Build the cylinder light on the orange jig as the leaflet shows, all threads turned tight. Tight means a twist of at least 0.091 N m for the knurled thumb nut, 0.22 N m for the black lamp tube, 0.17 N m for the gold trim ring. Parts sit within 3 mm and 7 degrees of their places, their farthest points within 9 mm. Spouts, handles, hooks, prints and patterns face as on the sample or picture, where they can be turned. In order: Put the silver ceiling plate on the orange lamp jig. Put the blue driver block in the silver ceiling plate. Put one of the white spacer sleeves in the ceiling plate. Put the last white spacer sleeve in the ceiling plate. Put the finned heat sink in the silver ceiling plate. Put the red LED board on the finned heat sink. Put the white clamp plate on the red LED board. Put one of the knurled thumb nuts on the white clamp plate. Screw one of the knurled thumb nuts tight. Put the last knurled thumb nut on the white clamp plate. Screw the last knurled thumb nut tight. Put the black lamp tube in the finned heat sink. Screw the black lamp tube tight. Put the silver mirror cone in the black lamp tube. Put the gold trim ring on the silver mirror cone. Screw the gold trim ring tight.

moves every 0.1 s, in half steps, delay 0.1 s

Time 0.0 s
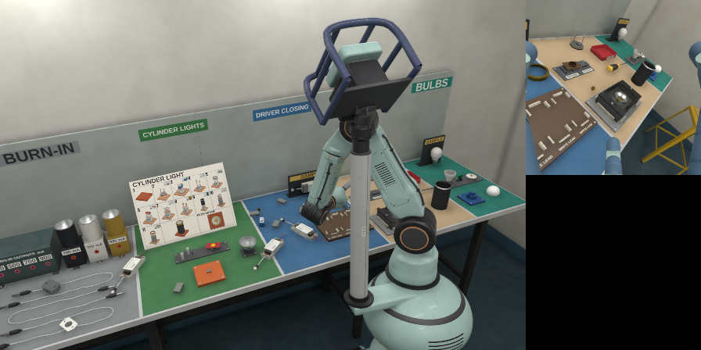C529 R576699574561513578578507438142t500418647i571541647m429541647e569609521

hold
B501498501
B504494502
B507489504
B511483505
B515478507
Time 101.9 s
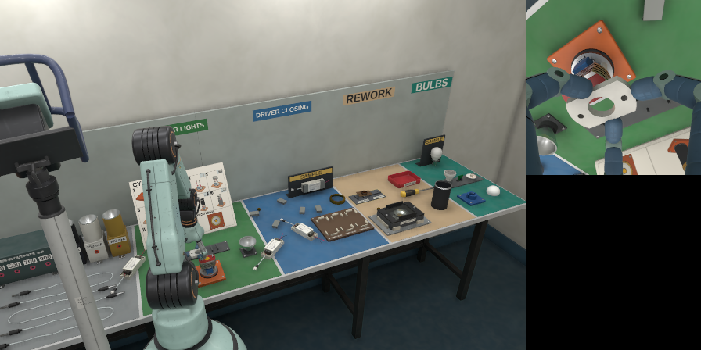C529 R430741535499600501426499567040t500471632i522513632m476514632e428605488

R516516510
R505506502
hold
hold
R500504500501498502500m506491495
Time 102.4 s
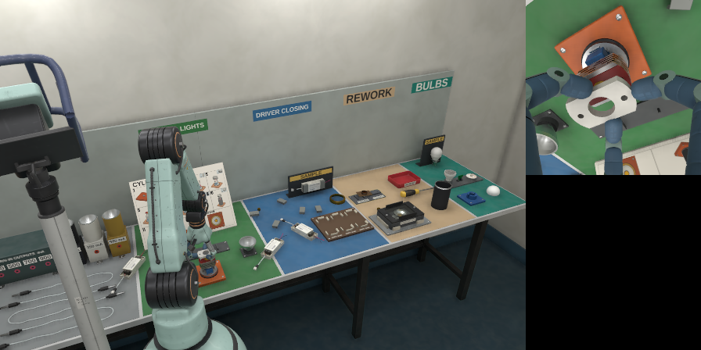C529 R433744537500600502424498565040t500471632i522513632m476514632e429606490

R501508502
R500510500499498503500
R500508500
R500508500
R500510500
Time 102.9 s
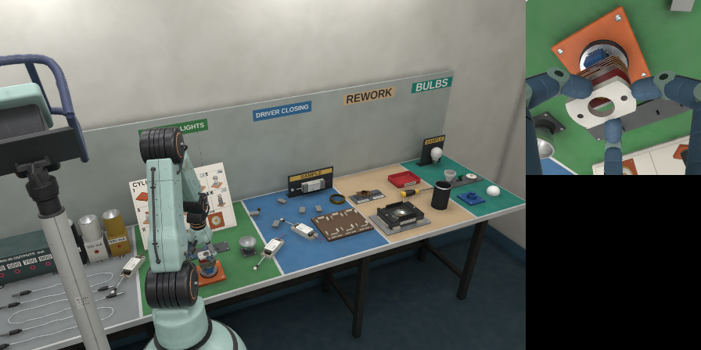C529 R433746537498600502423497563040t500471632i522513632m476514632e429607492

hold
hold
hold
R500506500
R500512500
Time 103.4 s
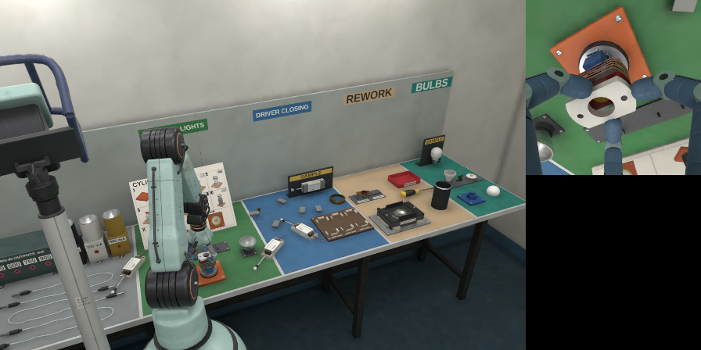C529 R433747537498600502423497563040t500471632i522513632m476514632e429608494

R500512500
R500508500
hold
R500502500t500505497i499498499m505494496
Rt500502499i500499500m502498499
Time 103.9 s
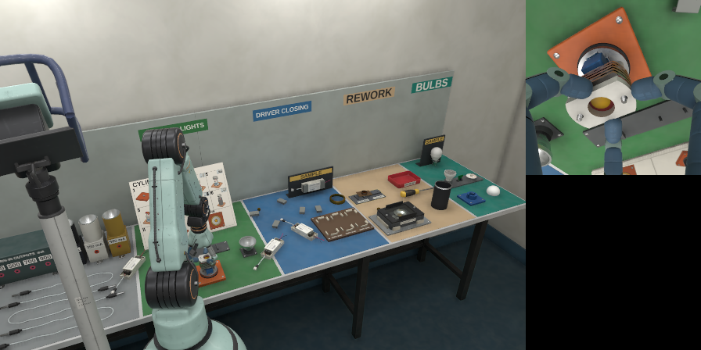C529 R433749537498600502423497563040t500471632i522513632m476514632e429609495

Rt500499500i501501500m499500500
Rt500497500i503502500m497502500
Rt500495503i504503501m495502503
Rt500493506i508504506m492504507
Rt500495505m495503505
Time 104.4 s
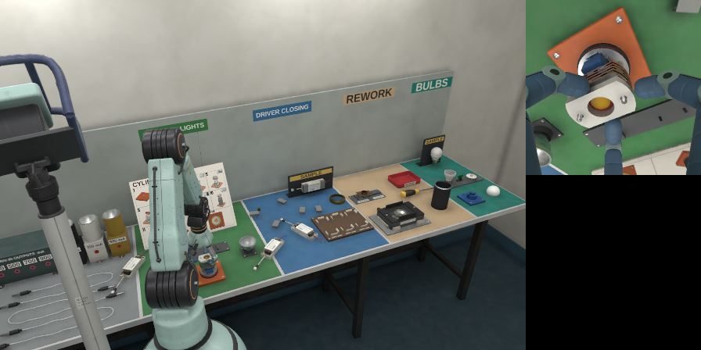C529 R433749537498600502423497563050t500466634i527516634m471516635e429609495

hold
Ri502501501
hold
Rt500497500
hold
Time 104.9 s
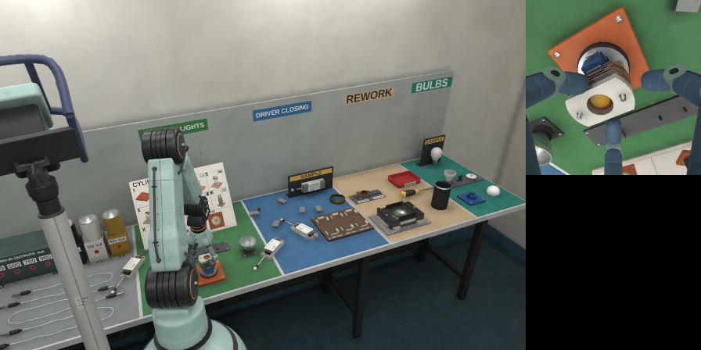C529 R433749537498600502423497564056t500465636i532518638m468518638e429609495

R500500500t500498500
R500496500t500500502
R500496500
R500496500
R500496500
